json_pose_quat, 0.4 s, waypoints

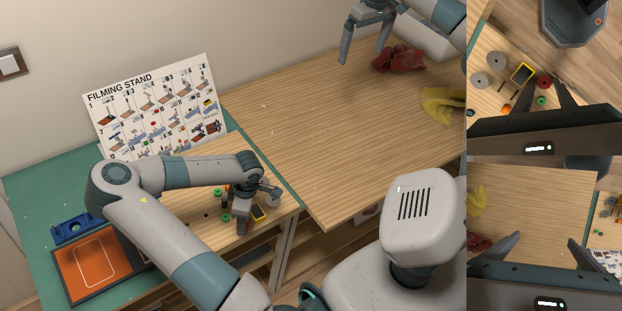R 682 -400 347, 0 0 -100, 0 100 0, 128. L 468 98 46, 0 0 -100, -79 62 0, 50. Camera -92 431 1123, 57 -30 -76, -44 -90 2
{"right": {"position": [0.682, -0.400, 0.347], "rotation": [0.001, 0.000, -1.000, 0.000], "gripper": 0.128}, "left": {"position": [0.468, 0.098, 0.046], "rotation": [0.001, 0.437, -0.899, 0.000], "gripper": 0.050}}

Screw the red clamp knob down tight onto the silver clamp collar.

{"right": {"position": [0.683, -0.400, 0.347], "rotation": [0.001, 0.001, -1.000, 0.001]}, "left": {"position": [0.468, 0.099, 0.032], "rotation": [0.001, 0.437, -0.899, 0.001]}}
